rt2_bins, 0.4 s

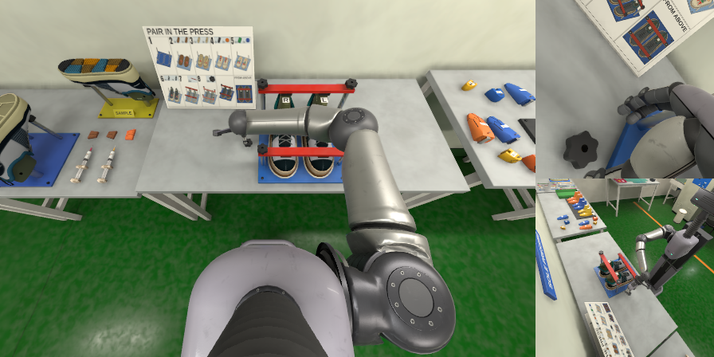R 560 84 874, 0 0 -100, 100 -5 0, 62, tips 12 2 104, 20 76 106, 5 77 105, -8 34 56. Base. Head 0 66. Camera 111 -1 1448, 41 0 -91, 0 -100 0

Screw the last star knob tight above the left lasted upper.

0 128 128 117 128 128 128 76 128 132 128 128 126 128 128 125 128 128 128 128 128 128 128 128 128
